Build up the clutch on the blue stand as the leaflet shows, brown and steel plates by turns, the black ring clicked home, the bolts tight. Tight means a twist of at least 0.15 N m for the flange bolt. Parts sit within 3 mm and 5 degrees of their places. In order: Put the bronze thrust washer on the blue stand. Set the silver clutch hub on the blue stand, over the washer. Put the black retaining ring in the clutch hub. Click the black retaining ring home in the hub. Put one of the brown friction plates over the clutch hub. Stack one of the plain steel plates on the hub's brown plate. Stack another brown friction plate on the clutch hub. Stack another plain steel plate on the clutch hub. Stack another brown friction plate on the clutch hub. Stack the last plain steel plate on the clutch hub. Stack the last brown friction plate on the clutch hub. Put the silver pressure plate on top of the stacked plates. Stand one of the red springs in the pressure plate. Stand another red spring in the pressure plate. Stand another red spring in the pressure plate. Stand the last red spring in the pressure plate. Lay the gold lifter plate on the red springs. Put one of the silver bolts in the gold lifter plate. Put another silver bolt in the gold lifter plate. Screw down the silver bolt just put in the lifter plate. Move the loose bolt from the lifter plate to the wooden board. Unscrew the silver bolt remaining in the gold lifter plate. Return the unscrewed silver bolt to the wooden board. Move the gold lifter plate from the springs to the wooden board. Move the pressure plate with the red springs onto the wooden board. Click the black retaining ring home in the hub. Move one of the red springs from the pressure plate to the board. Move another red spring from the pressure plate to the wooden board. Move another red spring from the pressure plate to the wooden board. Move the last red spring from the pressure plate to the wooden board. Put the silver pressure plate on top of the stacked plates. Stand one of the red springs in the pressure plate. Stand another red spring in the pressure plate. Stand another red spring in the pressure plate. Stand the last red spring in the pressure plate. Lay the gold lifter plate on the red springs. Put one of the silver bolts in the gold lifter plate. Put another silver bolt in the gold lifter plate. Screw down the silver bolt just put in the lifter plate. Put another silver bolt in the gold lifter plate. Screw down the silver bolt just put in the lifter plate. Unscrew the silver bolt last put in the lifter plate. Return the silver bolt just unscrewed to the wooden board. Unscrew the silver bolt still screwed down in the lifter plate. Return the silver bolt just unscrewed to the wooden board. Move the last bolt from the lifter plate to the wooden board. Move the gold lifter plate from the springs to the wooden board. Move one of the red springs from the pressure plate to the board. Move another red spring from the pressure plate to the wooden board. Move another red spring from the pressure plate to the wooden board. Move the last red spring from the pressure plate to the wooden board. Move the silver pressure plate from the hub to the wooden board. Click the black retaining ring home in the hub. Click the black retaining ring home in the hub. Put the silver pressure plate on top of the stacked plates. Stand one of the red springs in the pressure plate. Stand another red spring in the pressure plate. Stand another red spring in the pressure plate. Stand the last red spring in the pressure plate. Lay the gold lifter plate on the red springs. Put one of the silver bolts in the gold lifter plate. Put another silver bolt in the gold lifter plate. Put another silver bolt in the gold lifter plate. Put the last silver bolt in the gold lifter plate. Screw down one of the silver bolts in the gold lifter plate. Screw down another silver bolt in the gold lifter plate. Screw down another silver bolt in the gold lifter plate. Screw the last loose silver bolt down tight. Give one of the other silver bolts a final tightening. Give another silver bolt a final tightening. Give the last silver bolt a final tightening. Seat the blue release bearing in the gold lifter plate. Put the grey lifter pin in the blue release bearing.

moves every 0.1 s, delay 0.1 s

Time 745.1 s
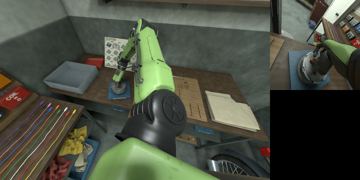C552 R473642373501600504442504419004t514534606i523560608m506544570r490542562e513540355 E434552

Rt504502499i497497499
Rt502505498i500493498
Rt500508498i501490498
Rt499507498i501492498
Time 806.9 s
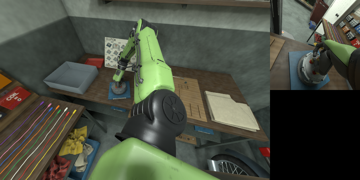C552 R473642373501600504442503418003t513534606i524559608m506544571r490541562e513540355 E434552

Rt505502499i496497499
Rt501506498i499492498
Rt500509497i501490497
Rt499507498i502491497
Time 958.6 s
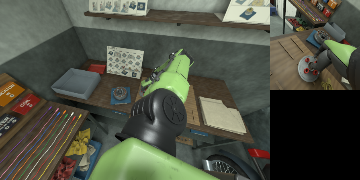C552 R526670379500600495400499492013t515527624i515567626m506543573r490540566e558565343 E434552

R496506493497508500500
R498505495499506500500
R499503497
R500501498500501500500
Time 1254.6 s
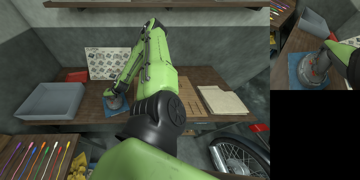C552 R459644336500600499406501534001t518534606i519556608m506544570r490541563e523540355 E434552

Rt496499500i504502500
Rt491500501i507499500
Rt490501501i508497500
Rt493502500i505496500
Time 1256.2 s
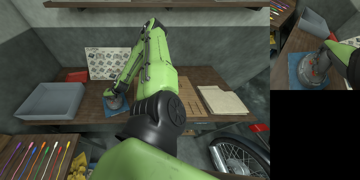C552 R459644336500600500406500534000t516535607i519555609m506544571r490541563e523540355 E434552

Rt502499499i499502499
Rt502498499i499505500
R500500500
Rt497498500i502503500
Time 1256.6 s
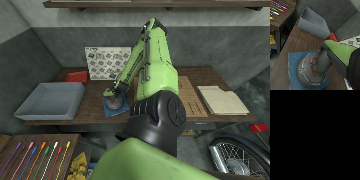C552 R460644336500600500406501534002t519534606i518558608m506544571r490541563e523540355 E434552

Rt493500500i506500500
Rt490501500i509497500
Rt491502500
Rt496503500i502495499
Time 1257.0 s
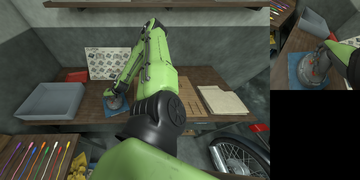C552 R460644336500600500406500534002t511534606i526558608m506544571r490541563e524540355 E434552

R500500499t502505499i498494498
Rt506507498i496492497
Rt506505499i496494498
hold
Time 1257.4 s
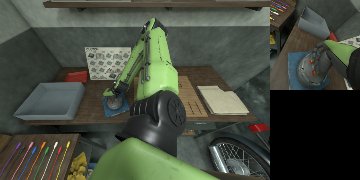C552 R460644336500600500406500534000t510537606i526553607m506544571r490541563e524540355 E434552

Rt505504498
Rt506504498i497495497
hold
Rt506505497i496496497
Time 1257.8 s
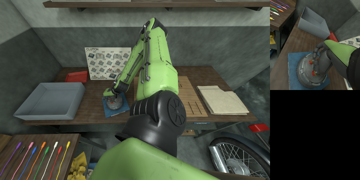C552 R459644336500600500406500534000t513536607i524554609m506544571r490541563e523540355 E434552

Rt505505497
Rt505505497i497495497
Ri499495497
Rt502499499i499501499
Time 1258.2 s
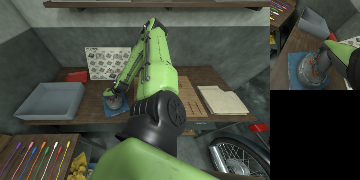C552 R459644336500600500406500534000t517535607i519555608m506544571r490541563e523540355 E434552

Rt502499499i499503500
Rt501498499i499505500
Rt499498500i501504500
Rt495499500i505502500
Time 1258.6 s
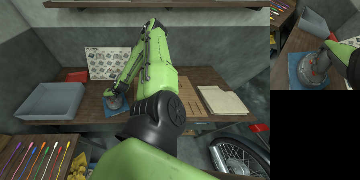C552 R460644336500600500406500534003t519534606i518558608m506544571r490541563e523540355 E434552

Rt491500500i508498500
Rt490502500i507497500
Rt494502500i504496499
Rt500504500i500494499
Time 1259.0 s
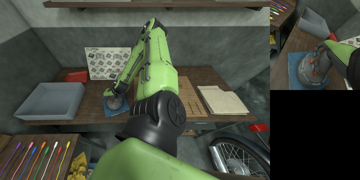C552 R460644336500600500406500534002t509534606i527557608m506544571r490541563e524540355 E434552

Rt505507499i497492498
Rt506508498i496492497
Rt505504499i497495498
R499500500i496496497
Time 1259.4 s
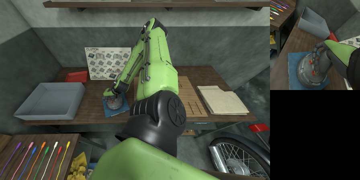C552 R459644336500600500406500534000t510537606i526553608m506544571r490541563e523540355 E434552

Rt506504498
Ri496496497
Rt506505497i497496497
Rt505505497i497495497
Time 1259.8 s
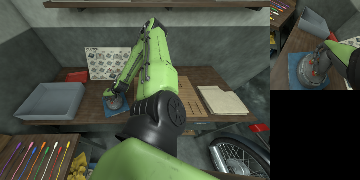C552 R459644336500600500406500534000t514536607i523554609m506544571r490541563e523540355 E434552

Rt505505497i497495497
hold
Rt504506497i500495497
Rt502500499i500502500
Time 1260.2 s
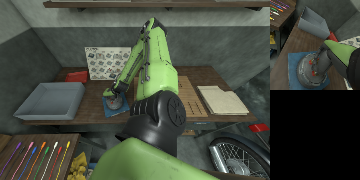C552 R459644336500600500406500534000t517535607i519555609m506544571r490541563e523540355 E434552

Rt502498498i500505499
R500500499t500498499
Rt497498500i503504500
Rt492500500i506500500
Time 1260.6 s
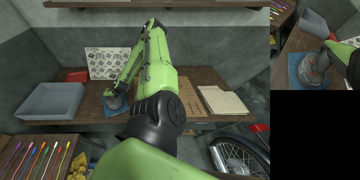C552 R459644336500600500406500534003t518533606i519559608m506544571r490541563e523540355 E434552

Rt490501500i508497500
Rt492502500
Rt498504500i502495500
Rt503506499i498493498
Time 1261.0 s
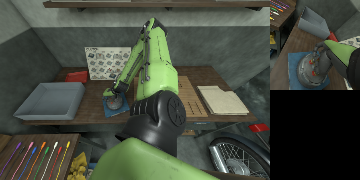C552 R459644336500600500406500534001t508534606i527557608m506544571r490541563e523540355 E434552

Rt505508498i495492497
Rt505505499i496494498
Rt505504499
Rt506504498i497495497
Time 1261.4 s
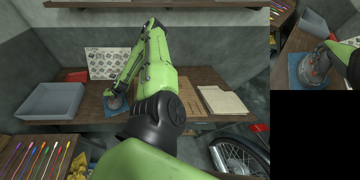C552 R459644336500600500406500534000t510537607i525553608m506544571r490541563e523540355 E434552

Rt506504497
Rt506505497i496496497
Rt506505497
Rt505506497i497496497
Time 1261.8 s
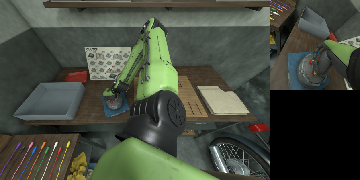C552 R459644336500600500406500534000t514535607i522554608m506544571r490541563e523540355 E434552

Rt505506497
hold
Rt502499499i499501499
Rt502498499i499504500
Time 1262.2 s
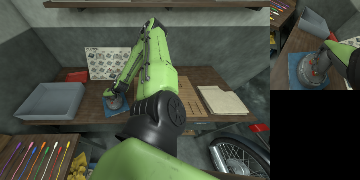C552 R459644336500600500406500534000t517535607i519555608m506544571r490541563e523540355 E434552

Rt501497499i499505500
Rt498498500i501504500
Rt494500500i505501500
Rt491501500i508498500
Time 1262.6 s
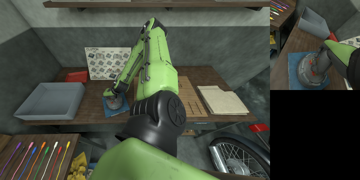C552 R459644336500600500406500534004t517533606i519560608m506544571r490541563e523540355 E434552

Rt491502500i507497500
Rt495503500i503496499
Rt501505499i499494498
Rt505507499i496492498
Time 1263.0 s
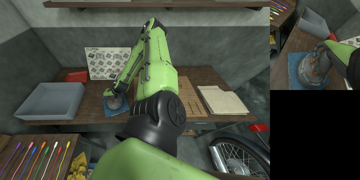C552 R459644336500600500406500534000t508535606i527556608m506544571r490541563e523540355 E434552

Rt506506499i496493498
hold
Rt506504498
Ri497495497
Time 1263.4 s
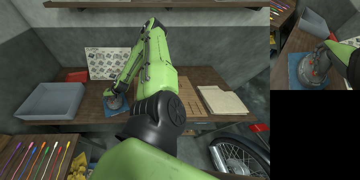C552 R459643336500600500406500534000t511537607i525553608m506544571r490541563e523540355 E434552

Rt506505497
Rt506505497i496496497
Rt506505497
hold
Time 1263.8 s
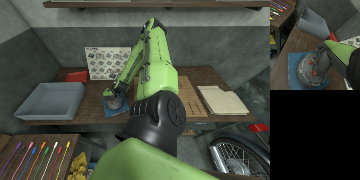C552 R459644336500600500406500534000t515535607i521554608m506544571r490541563e523540355 E434552

Rt504506496i499495497
Rt502506497
Rt502503497i500498498
Rt502500498i500503499
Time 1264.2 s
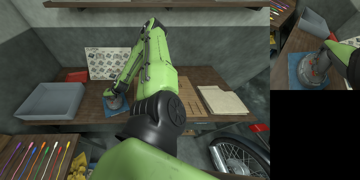C552 R459644336500600500406500534000t517535607i519555608m506544571r490541563e523540355 E434552

Rt501498499i499505500
Ri499505500
hold
hold
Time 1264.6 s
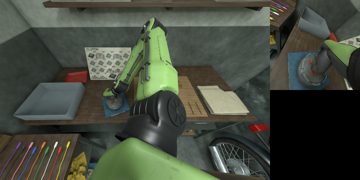C552 R459644336500600500406500534004t519533606i518560608m506544571r490541563e523540355 E434552

Rt499499500i501500500
Rt499500500i500501500
Rm500500502r500499502
Rt500499501i499502500m500499504r500499503
hold
Rt500497501i500503500
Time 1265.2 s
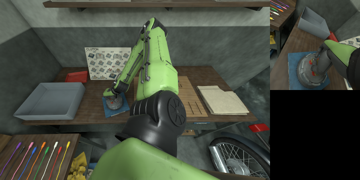C552 R459644336500600500406500534006t518532606i518562608m506544573r490540565e523540355 E434552

Rt500498500i500502500
hold
R500501500
hold
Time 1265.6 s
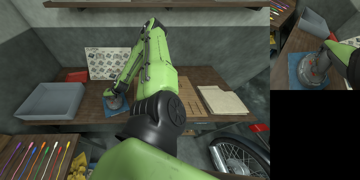C552 R459644336500600500406500534009t518530607i518564608m506543574r490540566e523540355 E434552

R500500500
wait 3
R501500500
hold
hold
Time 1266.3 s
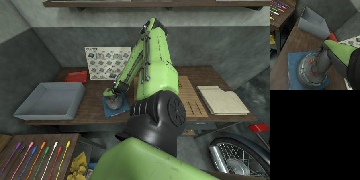C552 R460644336500600500406500534009t518530607i518564608m506543574r490540566e524540355 E434552

R500500500
hold
hold
R501500500
R501501500
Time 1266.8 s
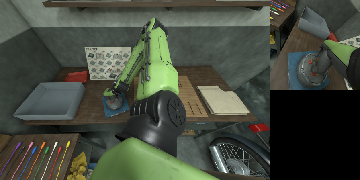C552 R460644336500600500406500534009t518530607i518564608m506543574r490540566e524540355 E434552

hold
hold
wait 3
R499499500
hold
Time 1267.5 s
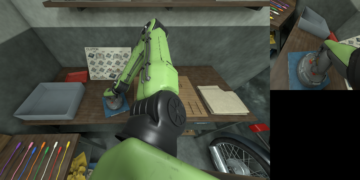C552 R460644336500600500406500534009t518530607i518564608m506543574r490540566e524541355 E434552

R499498499
hold
hold
R500499500
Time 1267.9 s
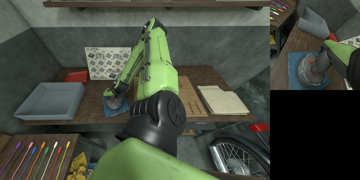C552 R459644336500600500406500534009t518530607i518564608m506543574r490540566e524540355 E434552

hold
hold
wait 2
Rt500504500i500495500
Rt500505500
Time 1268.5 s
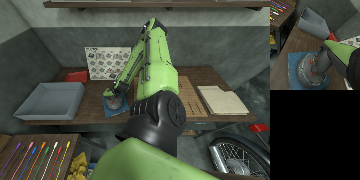C552 R459644336500600500406500534009t518530607i518564608m506543574r490540566e523540355 E434552

Ri501495500
Ri501494500
Rt500501500
Rt500497500i500495500
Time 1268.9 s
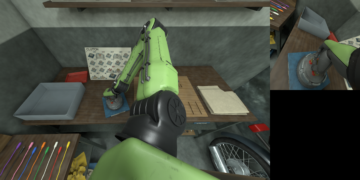C552 R459644336500600500406500534000t518535607i519557608m506543574r490540566e523540355 E434552

Rt500499499i500499499
Rt500502499i500497498m500500499r500500499
Rt500506497i501495496m500500497r500500497
Rt500506497i501494496
Rm500500497r500500497
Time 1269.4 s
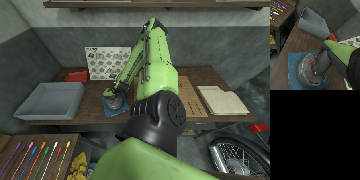C552 R459644336500600500406500534000t518534606i519555608m506543573r490540565e523540355 E434552

Rt501507497i502492496m500500497r500500497
Rm500500497
Rm500500497r500500497
Rm500500497r500500497
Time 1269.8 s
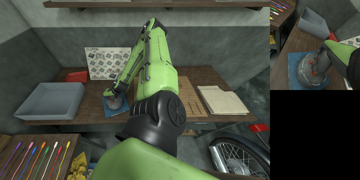C552 R459644336500600500406500534000t518534606i520555608m507544569r490541561e523540355 E434552

hold
Ri500493496m500500497r500501498
hold
hold
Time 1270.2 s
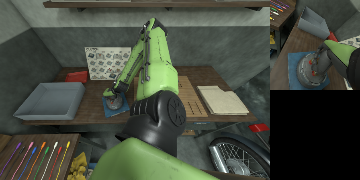C552 R459644336500600500406500534000t518534606i520554608m507544566r490541558e523540355 E434552

Rm500501498r499501499
R500500500
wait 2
Rt500504498i500496498
Rt500501500i500499500
Rt500498500i500502500
Rt500497500i500503500
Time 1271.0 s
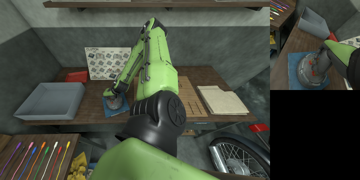C552 R459644336500600500406500534000t517534607i519555609m507545563r489542557e523540355 E434552

Rt500495501i500505500
Rt500497500i499507500m500499505r500499504
Rt500499500m500498507r500499505
Rm500498507r500499505
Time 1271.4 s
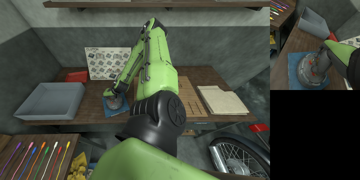C552 R459644336500600500406500534007t517530607i519561608m507544566r489542558e523540355 E434552

Rm500500506r501499505
Rr501499504
Rm500501503r500499503
Rr500500502
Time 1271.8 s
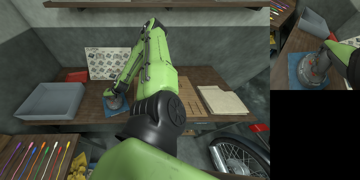C552 R459644336500600500406500534007t517531607i518563608m507543573r490540565e523540355 E434552

hold
Rt500501500
R500501500500499500500
hold
R501501499
R501501499499499500500
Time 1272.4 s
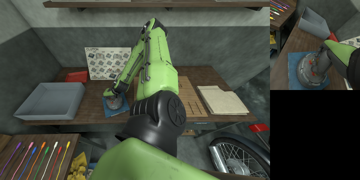C552 R459644336500600500406500533007t517531607i518563608m507543574r490540566e524540355 E434552

hold
R500500500500500500500
hold
hold
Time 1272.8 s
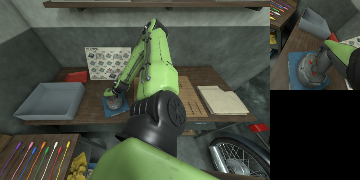C552 R460644336500600499405501533007t517531607i518563608m507543574r490540566e524541355 E434552

Rt500504500i500495500
hold
Rt500504500i500494500
Ri500494500
Rt500502500i500494500
